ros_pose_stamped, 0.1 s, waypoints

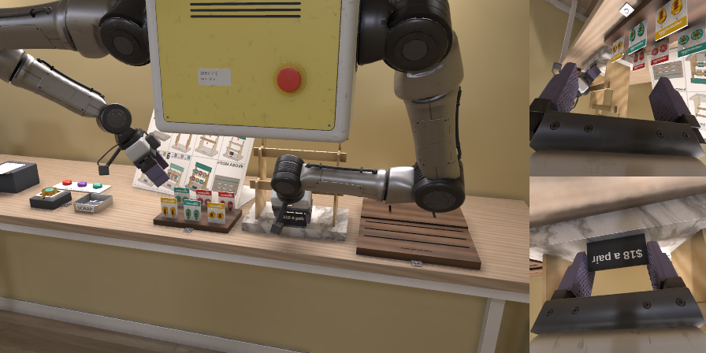R 352 -6 39, 58 0 -81, 0 100 0, 69. L 266 324 155, 26 -51 -82, 89 45 0, 94. Base. Camera -703 -172 508, 92 21 -32, 23 -97 0
right_pose: {position: {x: 0.3516, y: -0.0064, z: 0.0386}, orientation: {x: -0.002, y: 0.952, z: 0.001, w: 0.305}}
right_gripper: {position: 0.0689}
left_pose: {position: {x: 0.2661, y: 0.3244, z: 0.1554}, orientation: {x: 0.501, y: 0.812, z: -0.156, w: 0.256}}
left_gripper: {position: 0.0940}
base: {forward: 0.0000, left: 0.0000, turn_left: 0.000}

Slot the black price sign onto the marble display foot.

right_pose: {position: {x: 0.3521, y: -0.0064, z: 0.0344}, orientation: {x: -0.002, y: 0.955, z: 0.001, w: 0.297}}
right_gripper: {position: 0.0592}
left_pose: {position: {x: 0.2667, y: 0.3238, z: 0.1556}, orientation: {x: 0.501, y: 0.812, z: -0.156, w: 0.256}}
base: {forward: 0.0000, left: 0.0002, turn_left: 0.001}
